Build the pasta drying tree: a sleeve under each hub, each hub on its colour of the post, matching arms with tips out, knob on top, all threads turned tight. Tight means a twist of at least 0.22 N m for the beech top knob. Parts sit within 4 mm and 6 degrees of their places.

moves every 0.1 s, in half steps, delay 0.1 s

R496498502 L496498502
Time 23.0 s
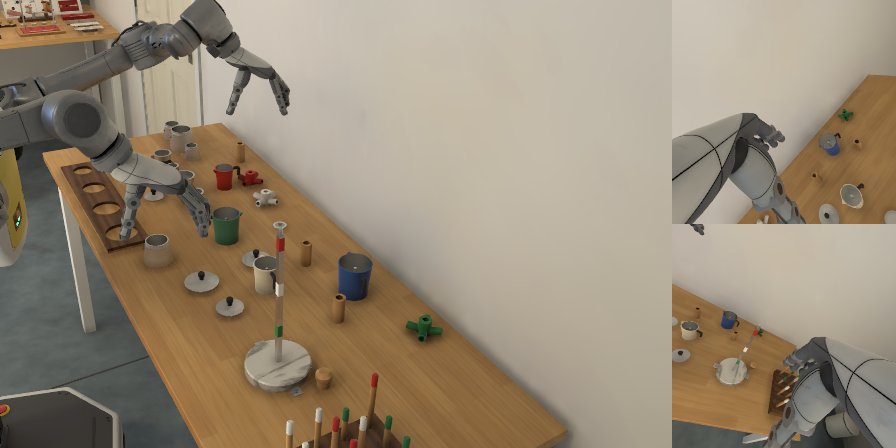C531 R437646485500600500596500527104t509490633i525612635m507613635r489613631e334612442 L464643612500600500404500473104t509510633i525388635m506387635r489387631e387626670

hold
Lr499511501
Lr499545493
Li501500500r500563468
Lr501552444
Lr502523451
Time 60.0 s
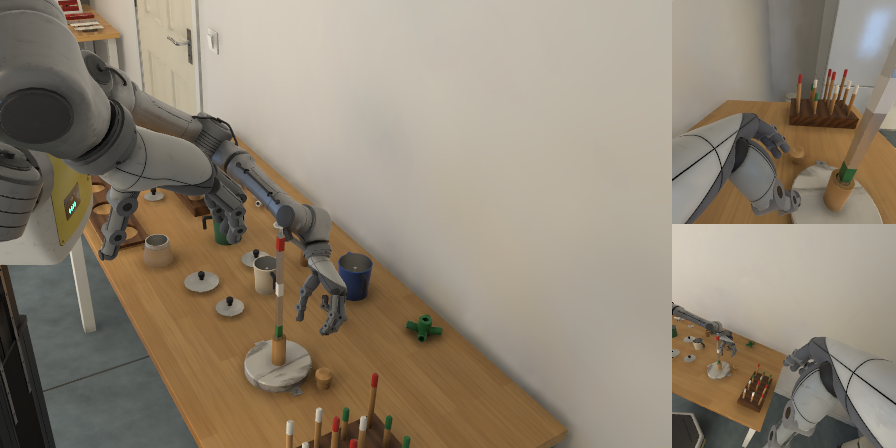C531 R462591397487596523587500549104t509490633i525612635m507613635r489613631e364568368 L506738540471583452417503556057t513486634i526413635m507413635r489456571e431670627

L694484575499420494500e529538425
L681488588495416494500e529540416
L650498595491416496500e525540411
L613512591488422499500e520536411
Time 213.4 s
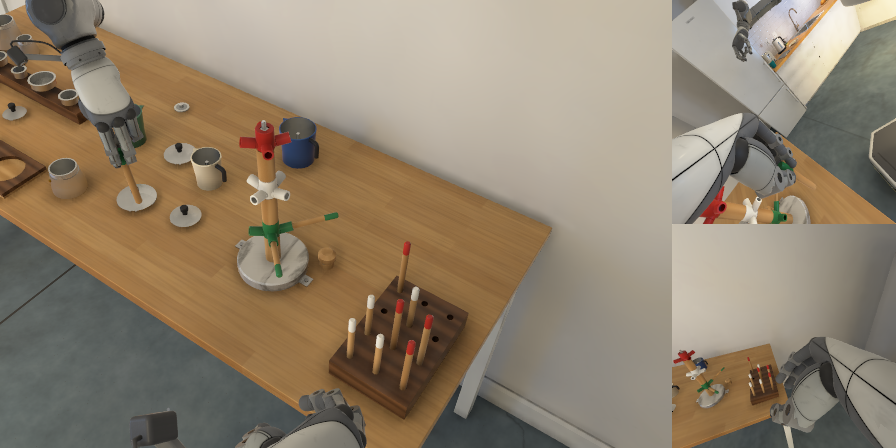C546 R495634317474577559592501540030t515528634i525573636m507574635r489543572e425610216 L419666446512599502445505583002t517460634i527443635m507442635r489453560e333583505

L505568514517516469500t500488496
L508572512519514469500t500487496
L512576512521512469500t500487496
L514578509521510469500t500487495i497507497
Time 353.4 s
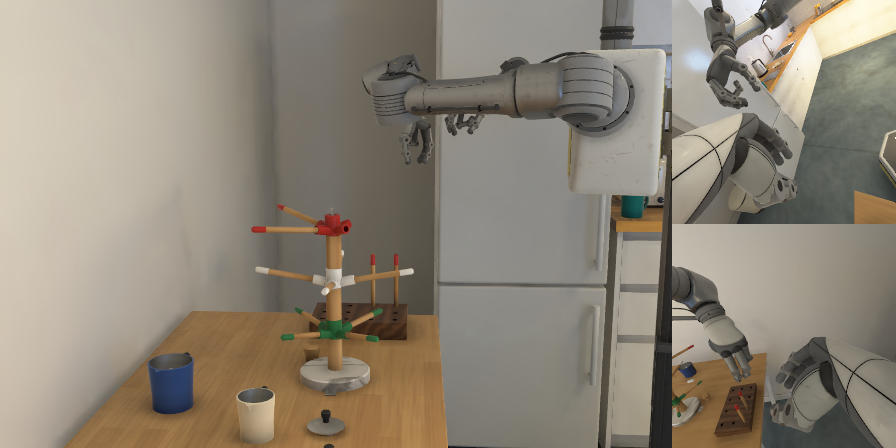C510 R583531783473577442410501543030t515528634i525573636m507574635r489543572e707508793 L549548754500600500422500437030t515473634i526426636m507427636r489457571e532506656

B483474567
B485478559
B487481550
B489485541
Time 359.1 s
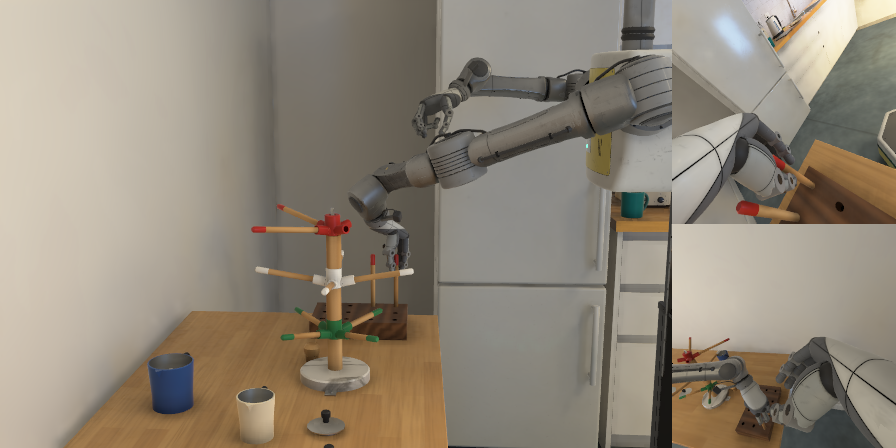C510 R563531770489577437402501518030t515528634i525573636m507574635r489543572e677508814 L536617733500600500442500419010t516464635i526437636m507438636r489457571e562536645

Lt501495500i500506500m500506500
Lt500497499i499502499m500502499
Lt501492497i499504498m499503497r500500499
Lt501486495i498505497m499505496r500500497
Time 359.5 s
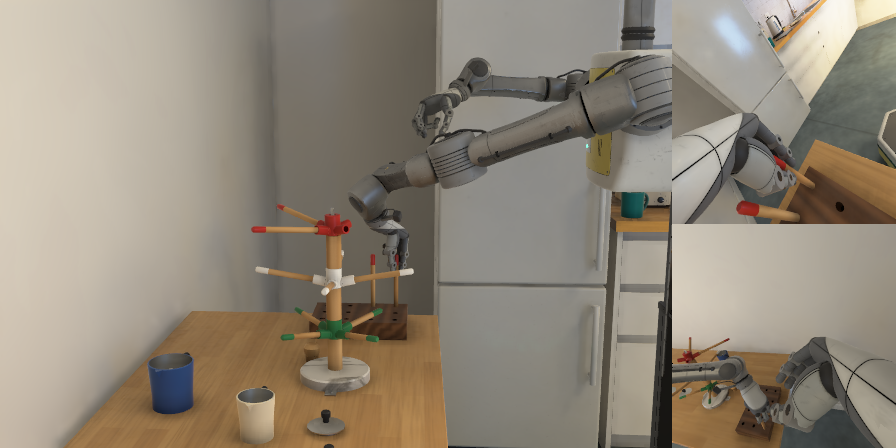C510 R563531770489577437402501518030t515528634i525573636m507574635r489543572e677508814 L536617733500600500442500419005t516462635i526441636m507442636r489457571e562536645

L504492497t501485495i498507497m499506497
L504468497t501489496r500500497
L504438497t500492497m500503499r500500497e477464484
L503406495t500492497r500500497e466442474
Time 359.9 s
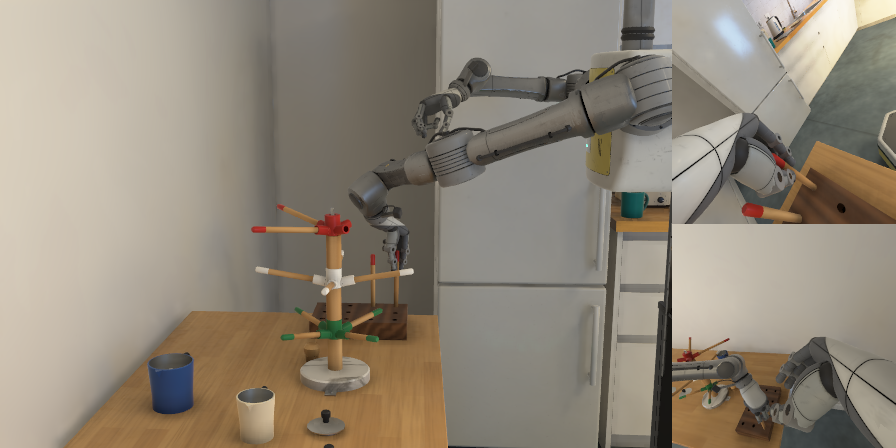C510 R563531770489577437402501518030t515528634i525573636m507574635r489543572e677508814 L536613734500600500442500419002t517460634i526440636m506443634r489457568e561536644

L503384495t500490497r500499497e465430476
L503372495t500488496i498508497r500499497e470428474
L504372493505502498500t500487496i498509497m500504499r500499497e474436472
L507380481525506494500t500487496r500499497e470466438
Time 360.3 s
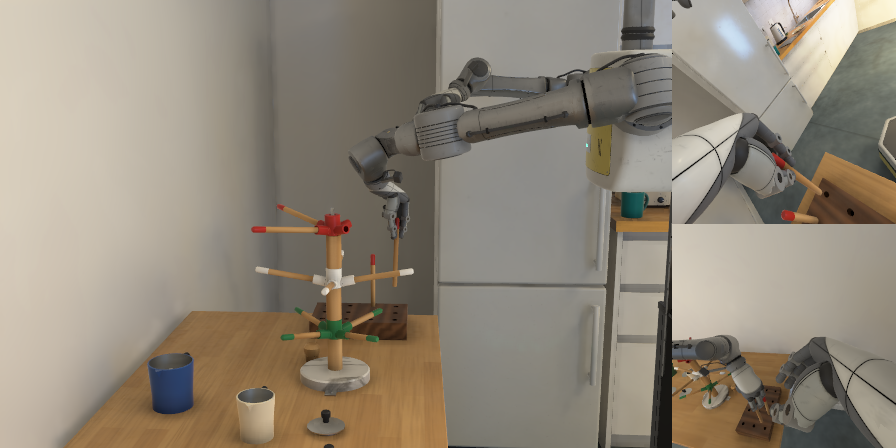C510 R563531770489577437402501518030t515528634i525573636m507574635r489543572e677508814 L536590733500600500442500419002t517460634i526441636m506443634r489456564e554522637

L510390462542512492500t500487496m500504498e471496401
L514396436550512493500t500487496r500499498e474518371
L518398418549510495500t500487496r500499499e484522361
L522404406544508497500t500487495r500499499
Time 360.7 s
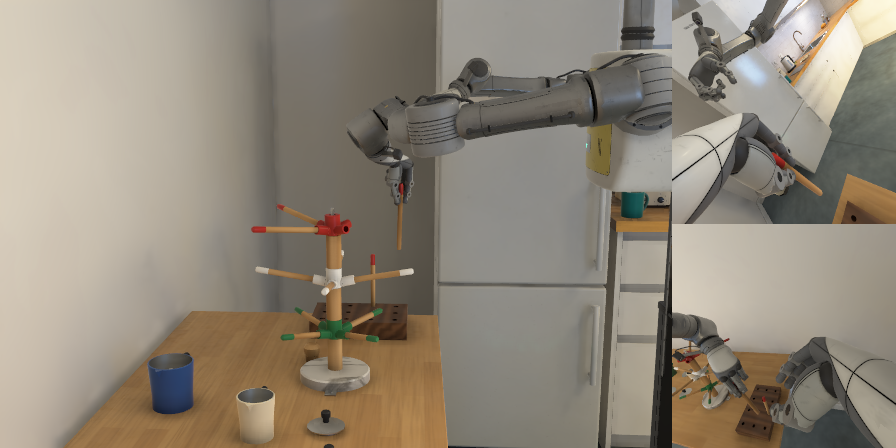C510 R563531770489576437402501518030t515528634i525573636m507574635r489543572e677508814 L538567726503596528437524426001t517459634i526441636m506444635r489454561e548518617

L526412401540506500500t500487495
L526420397538504501500t499487495
L526426393535504502500t499488496e527526373
L523432384530502503500t499488496
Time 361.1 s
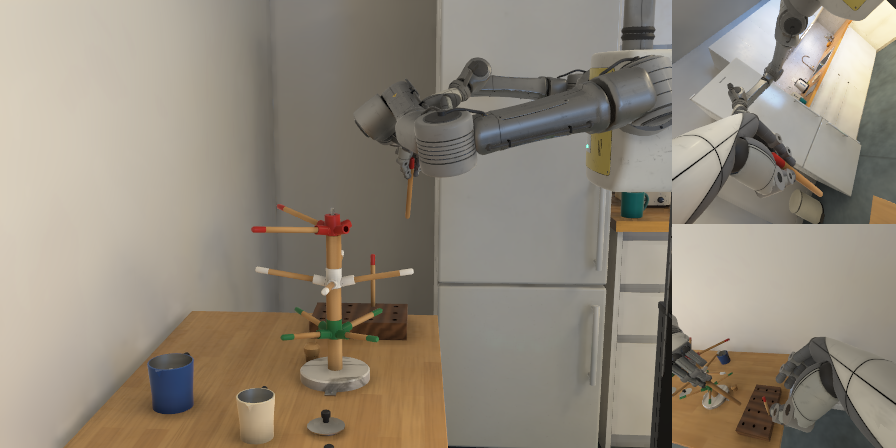C510 R563531770489576437402501518030t515528634i525573636m507574635r489543572e677508814 L543549707503585553434541438001t517459634i526441636m506443635r489454560e549522587

L523438382529500505500t499488496
L521446376528498507500t499488496m500503499e557526381
L520452374525498508500t499488496e565524387
L516460372524496510500t499488496e575522388
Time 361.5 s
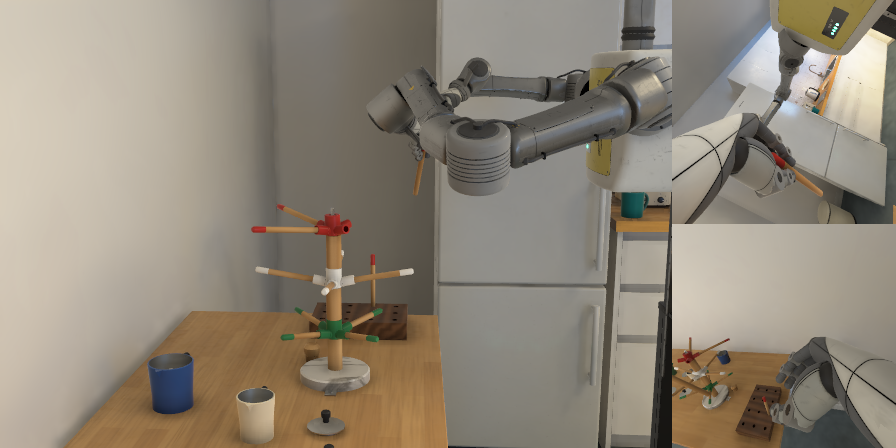C510 R563531770489576437402501518030t515528634i525573636m507574635r489543572e677508814 L548536683498573569432549446001t517459634i526441636m506443635r489454560e558526561

L514468371522496511500t499488496e582518393
L509478368520494514500t499488496e593520397
L505488367516492517500t498488496i498510496e600518406
L498502368515490519500t498488496e605516414
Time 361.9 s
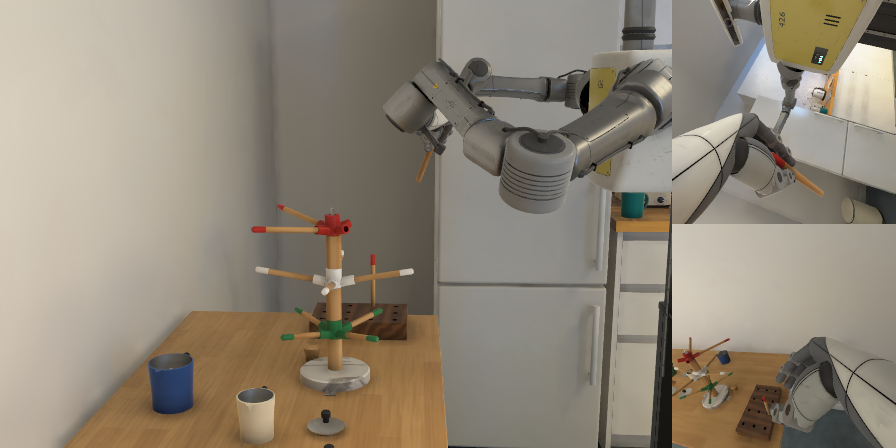C510 R563531770489576436402501518030t515528634i525573636m507574635r489543572e677508814 L550529658488561578429550450001t517459634i526441636m506443635r489454560e576529537

L491514369514488522500t498488496e607512423
L485530372509486527500t498487496e609512433
L477546379504484533500t498487496i497509497e602510448
L468564393497482538500t498487495e591514460
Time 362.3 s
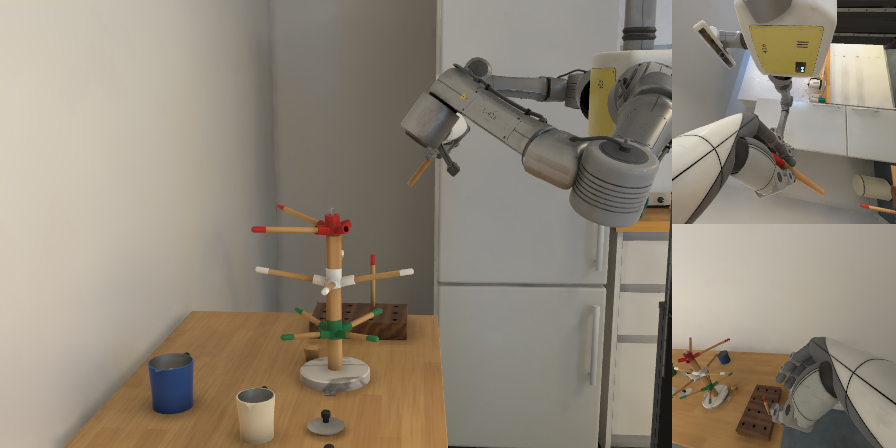C510 R563531770489576437402501518030t515528634i525573636m507574635r489543572e677508814 L548533632471552580426541447001t517460634i526441636m506443635r489454560e599531521

L462578405492480543500t498488495e579516472
L458584426489480546500t498488496i498510496e563518482
L460582445483482548500t498488496
L467572464480482550500t498488496
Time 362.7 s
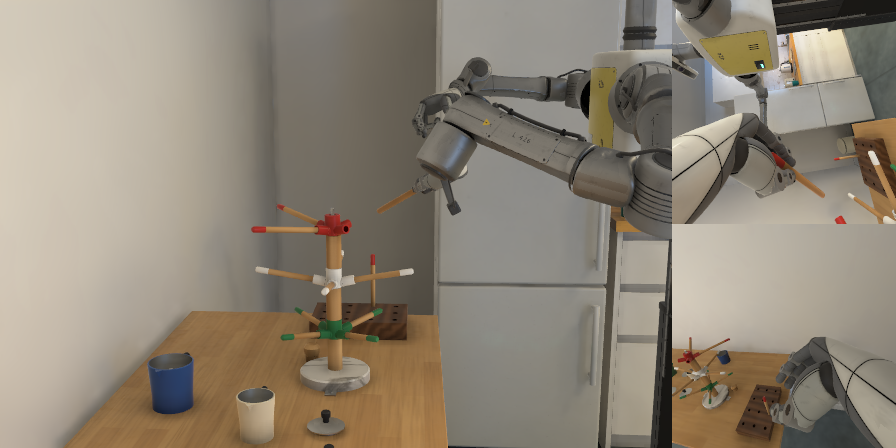C510 R563531769489577437402501518030t515528634i525573636m507574635r489543572e677508814 L539548614446543573425515436001t517460634i526441636m506443635r489454560e615534515

L474560476478484549500t498487496
L484542488480486546500t498487496
L490528493481490538500t498487496e518488491
L496516496486492529500t498487495e513484491
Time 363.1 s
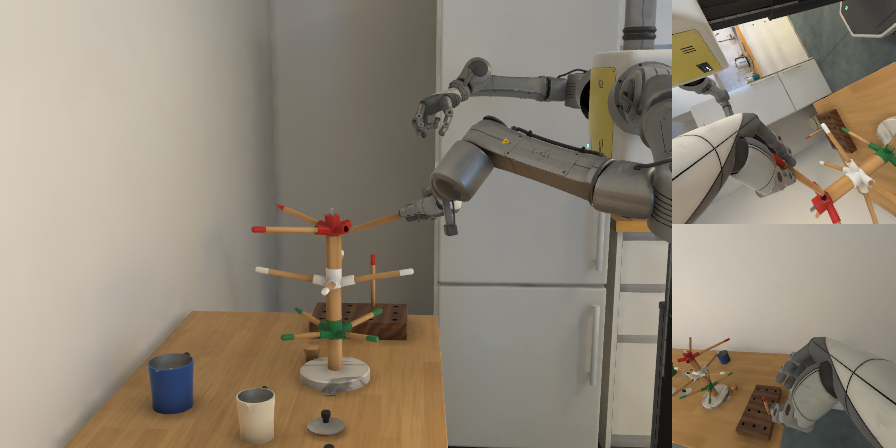C510 R563531769489577437402501518030t515528634i525573636m507574635r489543572e677508814 L534558610428532561432482429001t517460634i526442636m506443635r489454560e623537513

L499508497488494519500t497487495e507488495
Lt497490496i498508497m500502499e504494497
Lt497492497i498507497m500501499
Lt497492497
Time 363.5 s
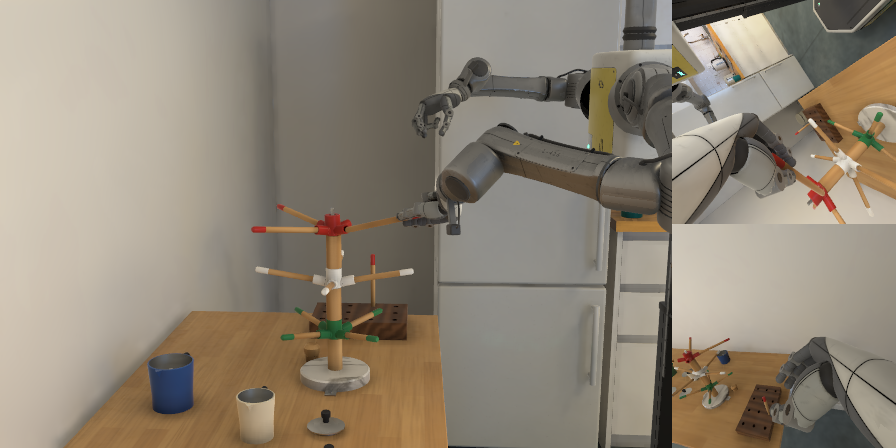C510 R563531770489577437402501518030t515528634i525573636m507574635r489543572e677508814 L533559610423528557437470429002t517460634i526442636m506443635r489454560e625534512

Lt497491497
Lt497491498
Lt497491498
Lt497491498
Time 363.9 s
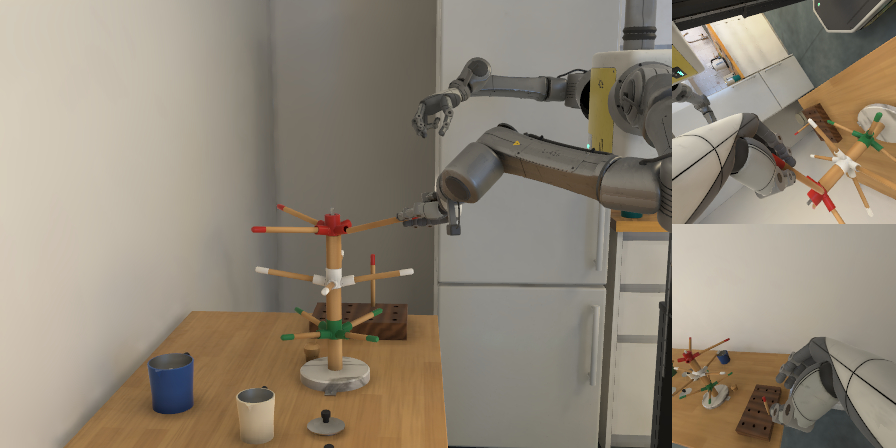C510 R563531770489577437402501518030t515528634i525573636m507574635r489543572e677508814 L533559610423528557437470429002t517460634i526442635m506443635r489454560e625534512

L500500500t497491497
Lt496491497
Lt496491497
Lt496491497
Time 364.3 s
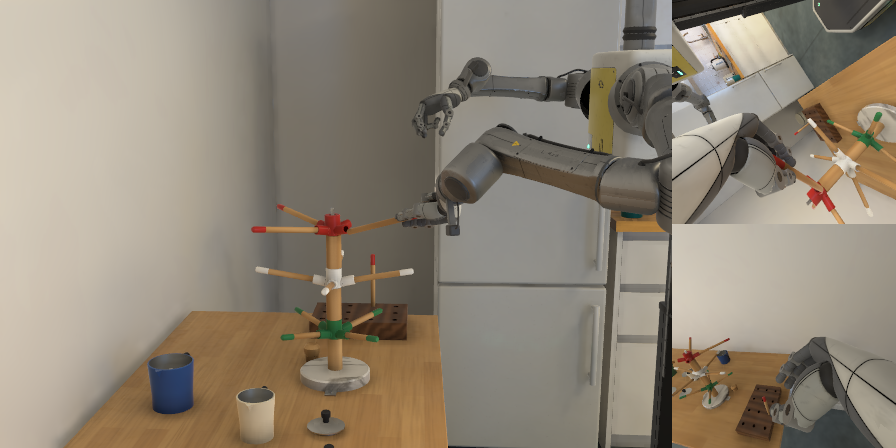C510 R563531770489577437402501518030t515528634i525573636m507574635r489543572e677508814 L532560610423528557437470429002t517460634i526441635m506443635r489454560e624534512

Lt496491497
Lr500502501
hold
hold
Lr500502501
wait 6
L498496508502504501500
L492494516502506501500
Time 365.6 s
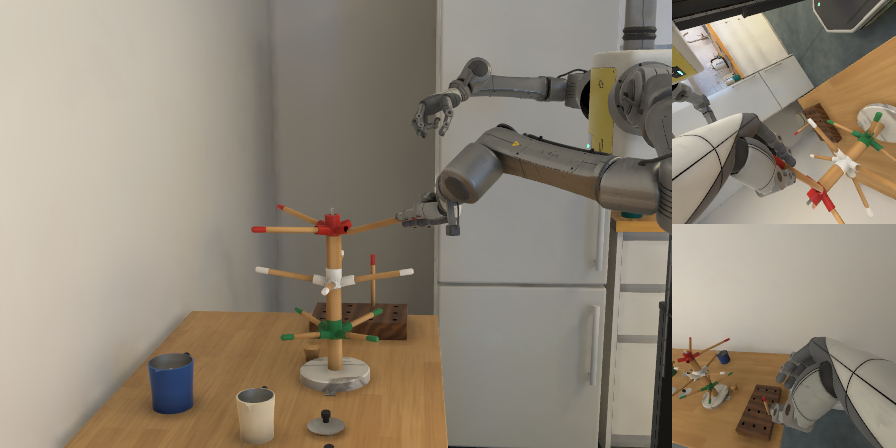C510 R563531770489577437402501518030t515528634i525573636m507574635r489543572e677508814 L532560610423528557437470429002t517460634i526441635m506443635r489457562e624534512

L491496518
L494498513
L499500506502502501500
L497500501502504501500
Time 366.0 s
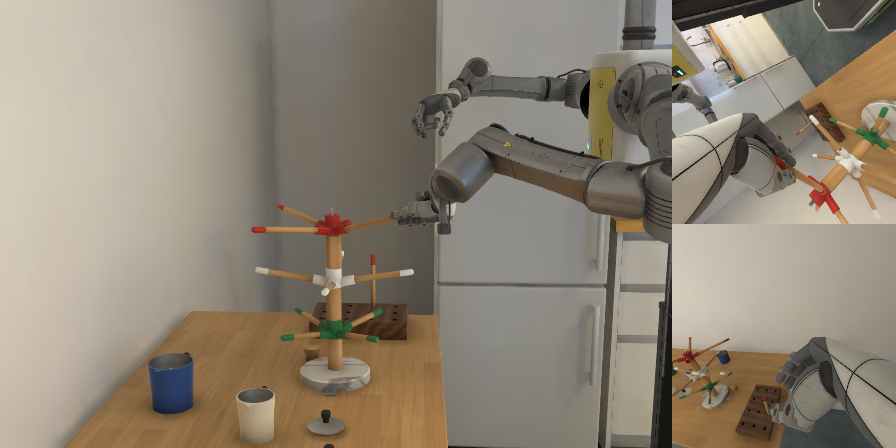C510 R563531770489577437402501518030t515528634i525573636m507574635r489543572e677508814 L530559614424527559435470430002t517460634i526441635m506443635r489457562e621536514

L487506487506514501500
L475512474509524500500
L469512472512528499500
L473510478511524501500
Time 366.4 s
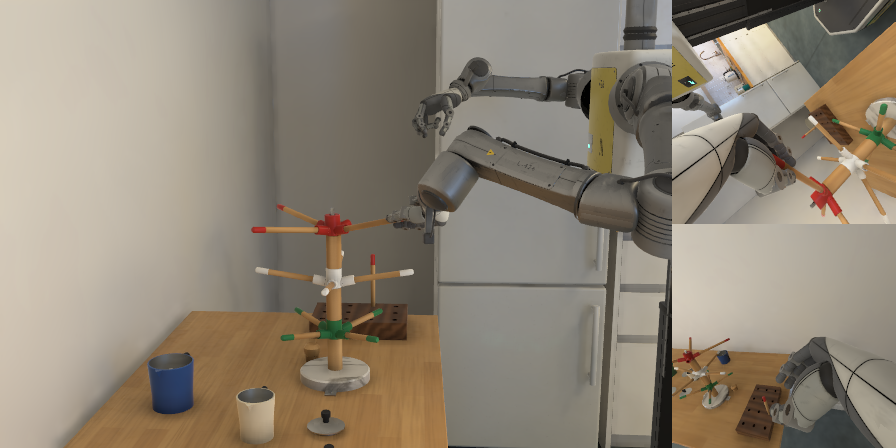C510 R563531770489577437402501518030t515528634i525573636m507574635r489543572e677508814 L527561611432524569427473437002t517460634i526441635m506443635r489457562e618542517

L486504488506514501500
L497500496502506501500
hold
hold
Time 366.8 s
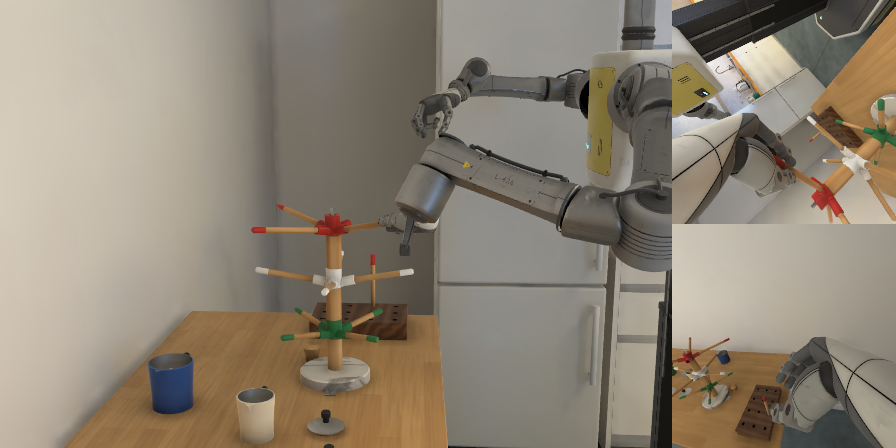C510 R563531769489577437402501518030t515528634i525573636m507574635r489543572e677508814 L524562609438521576422475443002t517460634i526441635m506443635r489457562e614547521

L501498498
L498500499
L493506505504500502500
L487512513505502503500
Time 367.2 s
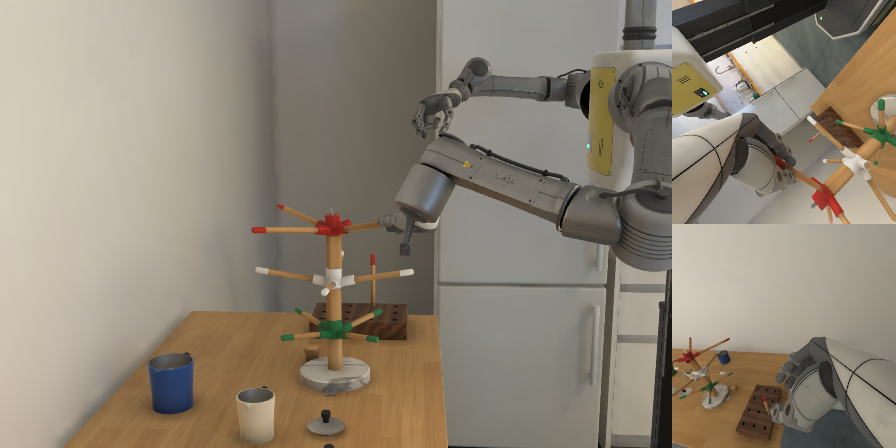C510 R563531770489577437402501518030t515528634i525573636m507574635r489543572e677508814 L524562609438521576422475443002t517460634i526441635m506443635r489457562e613547521

L486512515
L488506514501500503500
hold
hold
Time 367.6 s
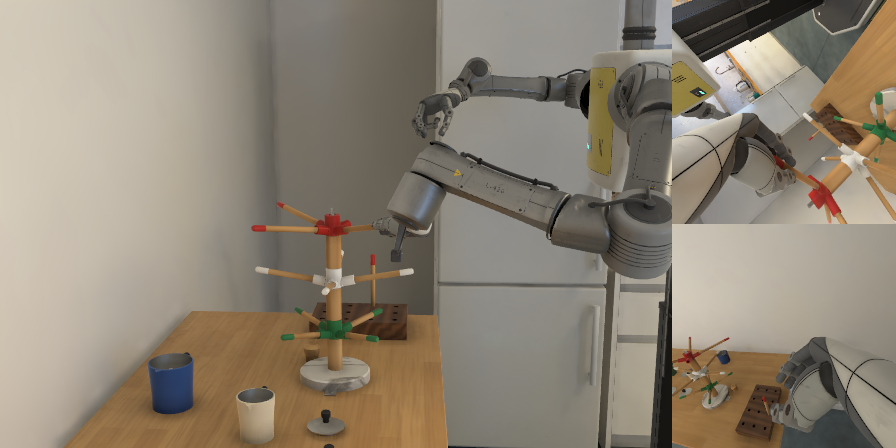C510 R563531769489577437402501518030t515528634i525573636m507574635r489543572e677508814 L521564612438518577422475443002t517460634i526442635m506443635r489457562e611550524

L499500502
hold
Lt501494498i499505498r500501501
Lt500498500i499502500m500501500r500501500
Lt500501500i500499500m500499500r500499500
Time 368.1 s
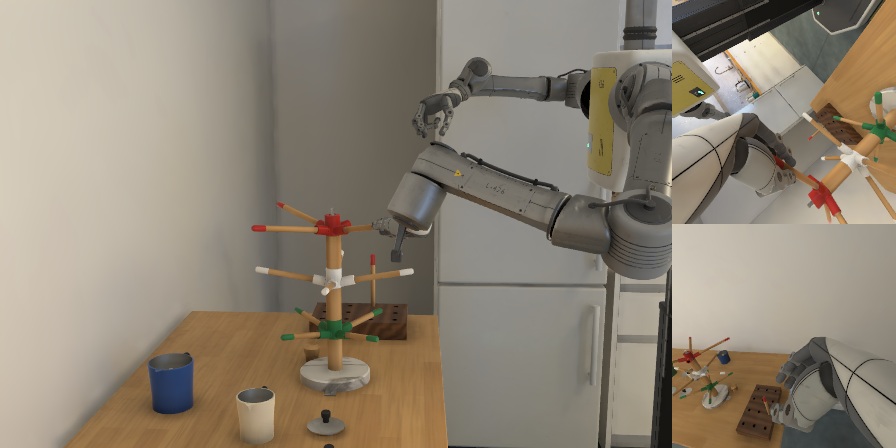C510 R563531769489577437402501518030t515528634i525573636m507574635r489543572e677508814 L521564612438518577422475443002t517460634i526442635m506443635r489458562e611551524

Lr500499499
Li500499499m500498500
Lt500501500i500499500m500498500
Lt500503500i500497500m500496500
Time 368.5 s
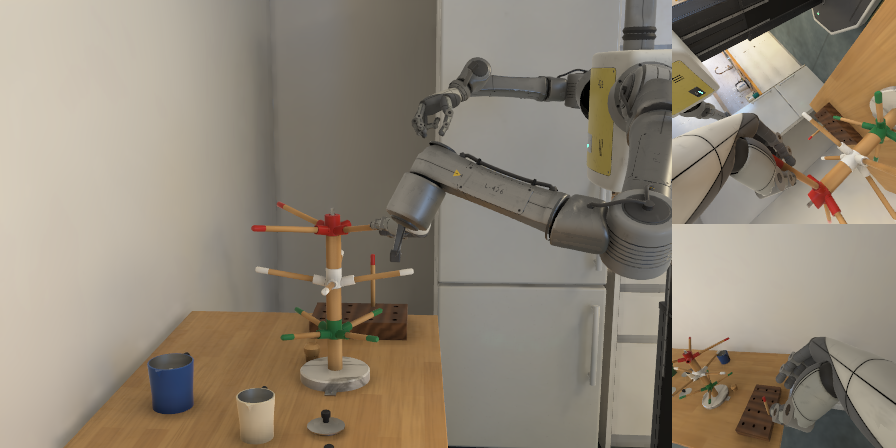C510 R563531770489577437402501518030t515528634i525573636m507574635r489543572e677508814 L521564613438518577422475443005t516462635i527440635m506442635r489457562e610551524

Lt499507499i500492500m500490500r500500503
Lt499508500i499489500m500488501r500500506
Lt499508500i499490500m500489501r500501506
Lt499504500r500500506
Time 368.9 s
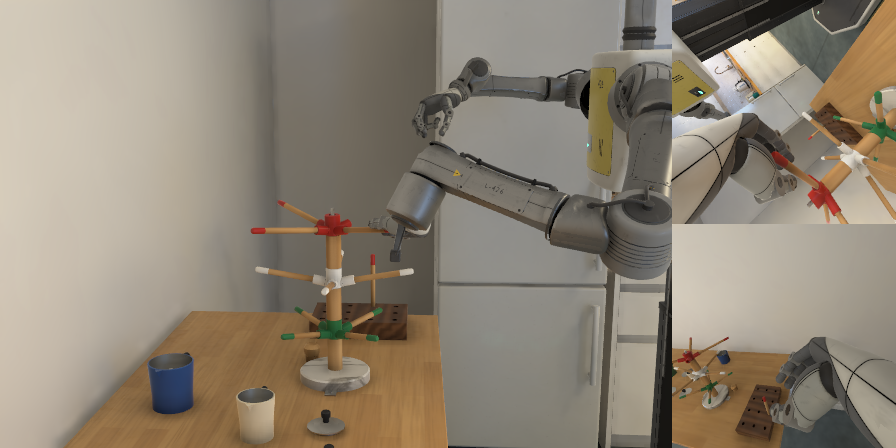C510 R563531770489577437402501518030t515528634i525573636m507574635r489543572e677508814 L521564613438518577422475443020t515468634i526432635m506432635r489457565e610551524

Lr500499504
hold
hold
L504498496e497492496
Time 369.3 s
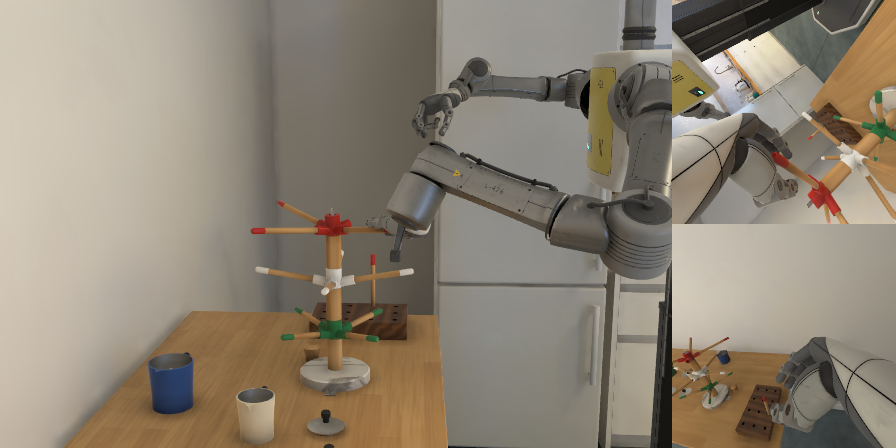C510 R563531770489577437402501518030t515528634i525573636m507574635r489543572e677508814 L521564613438518577422475443029t515472634i526427635m506426635r489457571e610551524

L517494479
L533490460
L552484439e559504480
L560480432499500497500e567516486
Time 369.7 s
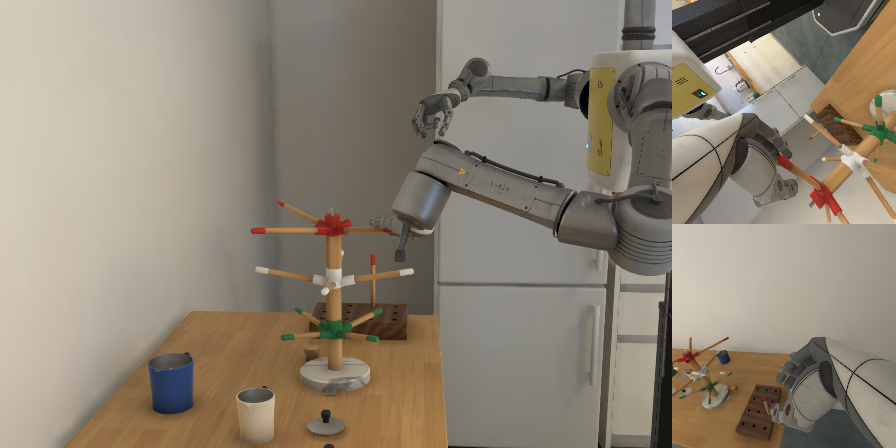C510 R563531770489577437402501518030t515528634i525573636m507574635r489543572e677508814 L524563609438518576422475443030t515472634i526427635m506426635r489457571e614548521

L540476455498498481500e532508494
L509470495494496466500e481482497
L481464539490494457500
L466462573488492456500
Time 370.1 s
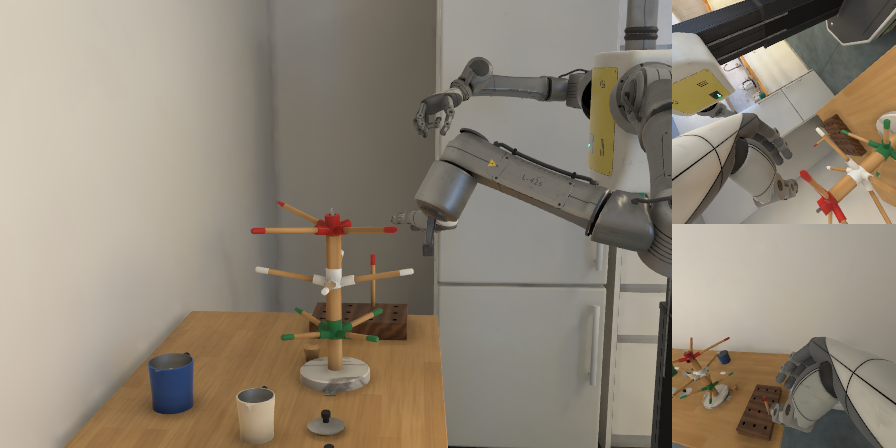C510 R564531769489577437402500518030t515528634i525573636m507574635r489543572e677508814 L532559600440527575420483442030t515472634i526427635m506426635r489457571e621548519

L466466597487490458500
L469472608487488463500
L475480610488488470500e403478543
L477488614489488472500e405484552
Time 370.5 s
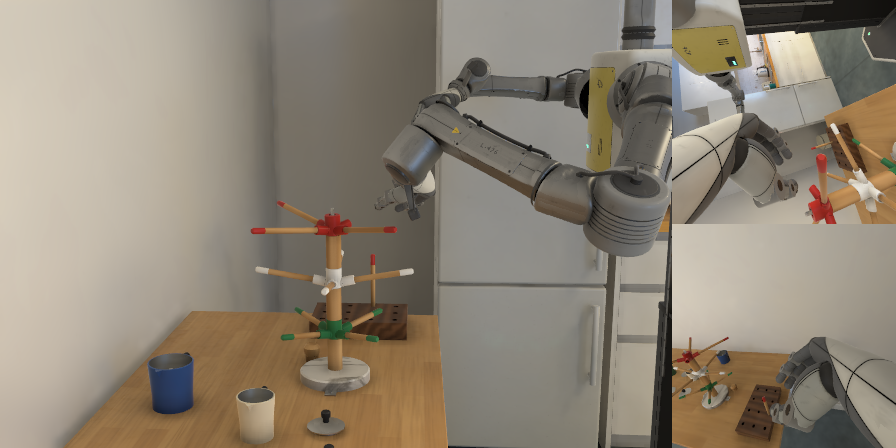C510 R562531770489577437402501518030t515528634i525573636m507574635r489543572e677507814 L524554618446551568422502437030t515472634i526427635m506426635r489457571e602541523

L479496615490488475500e410490560
L481502615489488477500
L485510615491488478500
L490514615490488479500
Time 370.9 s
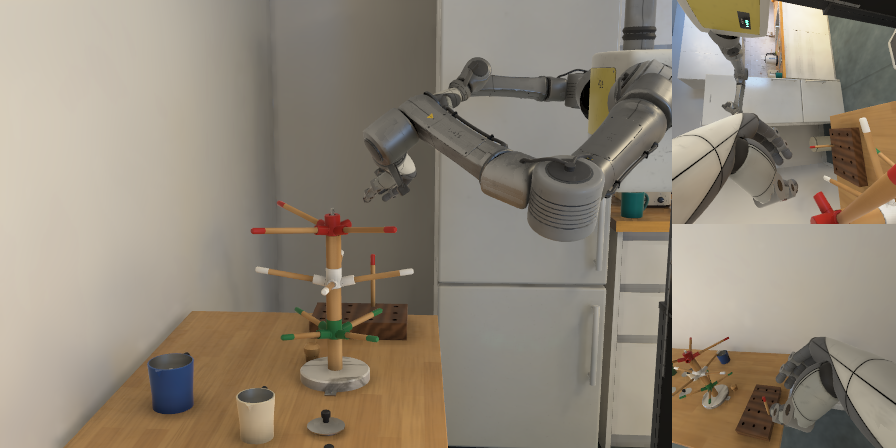C510 R563531770489577437402501518030t515528634i525573636m507574635r489543572e677508814 L519554641452565559429511430030t515472634i526427635m506426635r489457571e583538535

L494520615490486479500
L497522615489486481500
L498528613489486481500
L499530611491486482500
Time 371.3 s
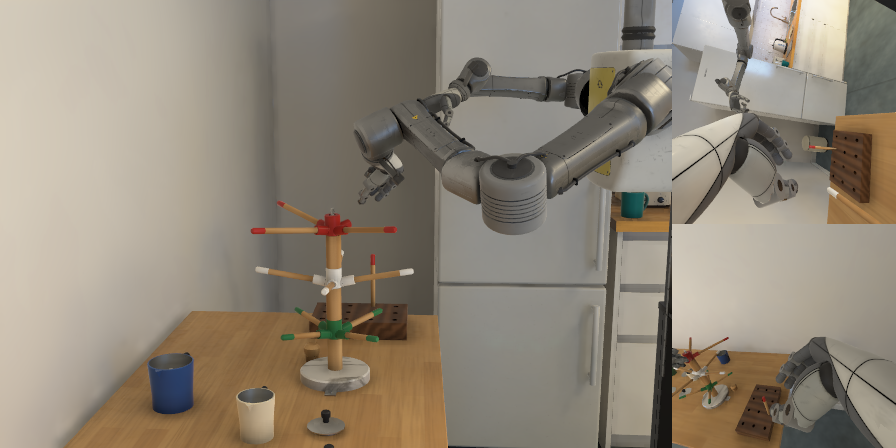C510 R563531770489577437402501518030t515528634i525573636m507574635r489543572e677508814 L517558664458577549438515423030t515472634i526427635m506426635r489457571e569539552

L502536610491486482500
L504538609488486483500
L507540608488486483500
L510544607488484483500
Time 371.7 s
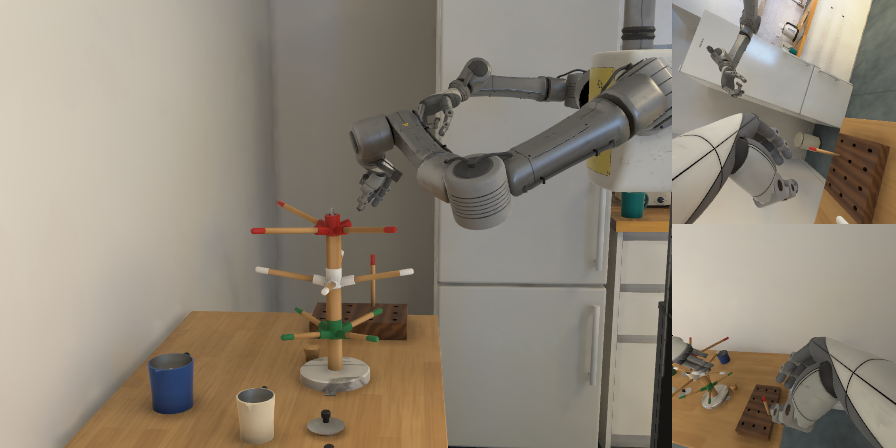C510 R563531770489577437402501518030t515528634i525573636m507574635r489543572e677508814 L516566687466586538448517416030t515472634i526427635m506426635r489457571e559541572

L510548605489484481500
L511552604489484481500
L512554602486482482500
L515558601485480481500
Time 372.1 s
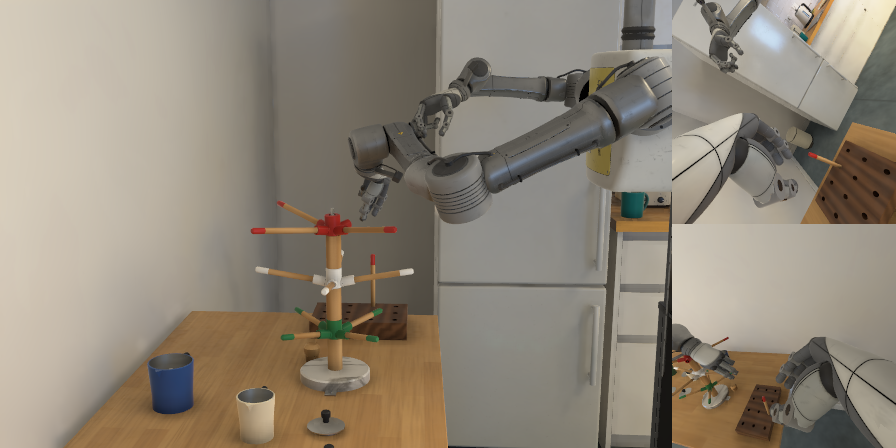C510 R563531770489577437402501518030t515528634i525573636m507574635r489543572e677508814 L517576708475593527460516410030t515472634i526427635m506426635r489457571e555543594

L517562597482478478500e502488622
L516566590481476475500e509482622
L512560571482476478500
L509550549483476480500
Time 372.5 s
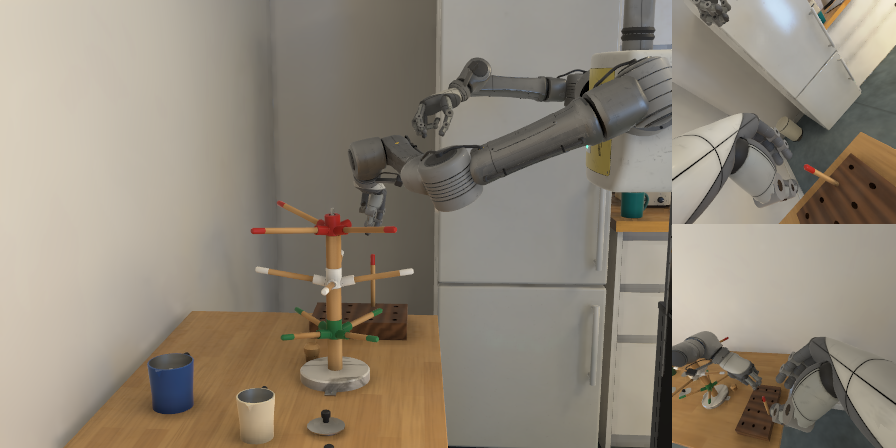C510 R563531770489577437402501518030t515528634i525573636m507574635r489543572e677508814 L520589728488599512476509403030t515472634i526427635m506426635r489457571e555541618

L506532525487482485500
L505520509491488491500
L504508500496494496500
hold
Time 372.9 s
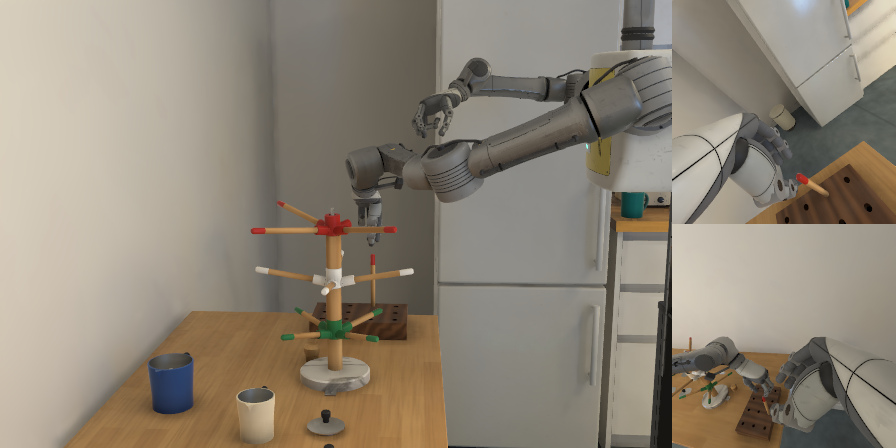C510 R563531770489577437402501518030t515528634i525573636m507574635r489543572e677507814 L521597734499600501490501401030t515472634i526427635m506426635r489457571e558540632

hold
hold
L504516497
L505536498502500501500
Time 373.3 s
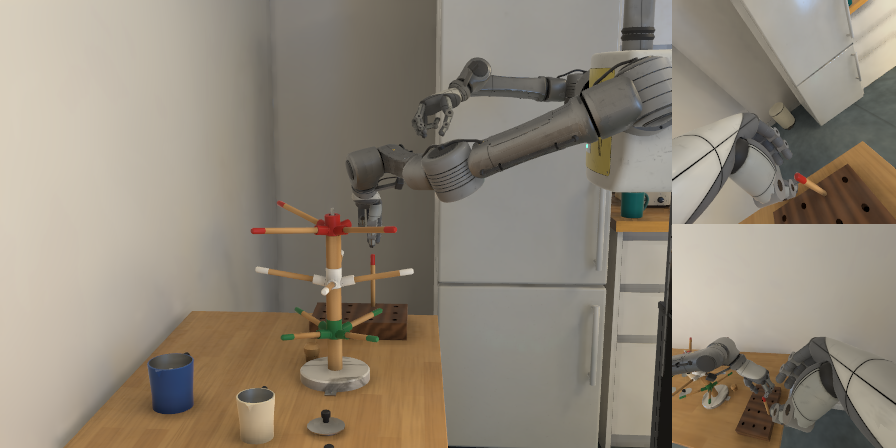C510 R563531770489577437402501518030t515528634i525573636m507574635r489543572e677508814 L521598734499600500491500400030t515472634i526427635m506426635r489457571e558540632

L504548497
L504548497503500499500
L504548496
L504546497e512504521
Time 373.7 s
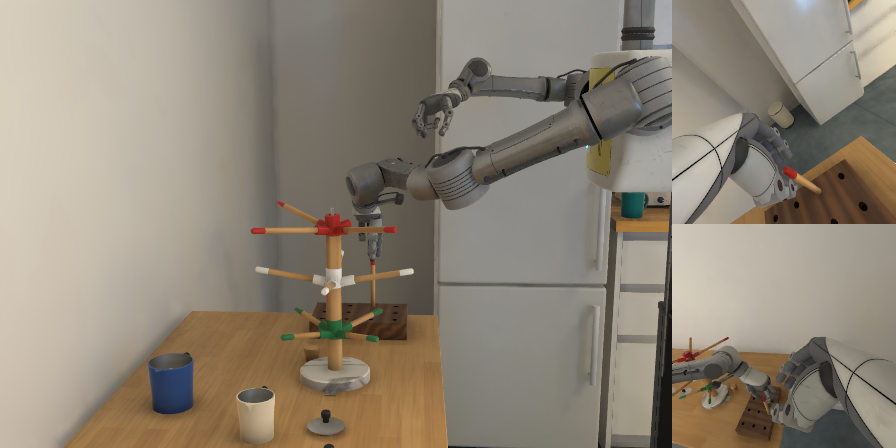C510 R563531770489577437402501518030t515528634i525573636m507574635r489543572e677508814 L521608735500600501491501400030t515472634i526427635m506426635r489457571e561544634

L502540496e505492521
L502534496e504488520
L504520497
hold
